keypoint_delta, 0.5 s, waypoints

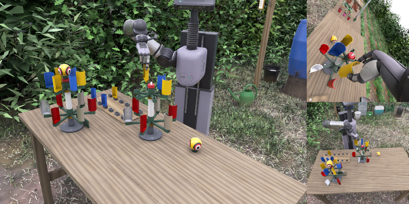R -31 346 1194, -1 100 1, 22 1 -98, 24, tips 13 14 104, 13 63 105, 6 37 53, -8 36 47. Base. Camera 686, 1 41 91, 100 -2 0

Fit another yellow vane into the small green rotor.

R506509494504500482497499512t501515498i502485497m500500501r500500500 B500500500
